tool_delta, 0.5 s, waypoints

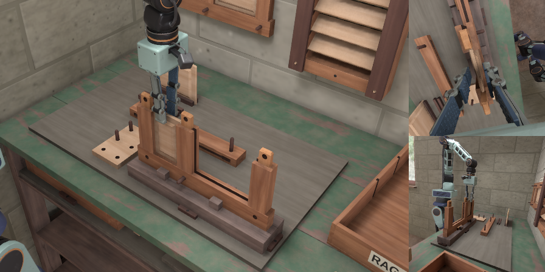R -76 634 884, 1 100 0, -62 1 -79, 27. Base. Camera 878, 1 62 78, 100 -2 0

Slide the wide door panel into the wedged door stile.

R468438461500499501500 B500500500
